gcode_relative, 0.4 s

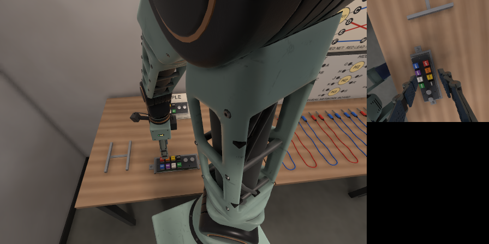R 321 69 123, 0 1 -100, 97 -23 0, 53. Base. Camera -8 109 665, 61 -22 -77, -34 -94 0

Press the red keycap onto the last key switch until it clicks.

G91 G1 X-2.0 Y-14.8 Z25.4 A0.1 B-0.4 C0.1 S110.4
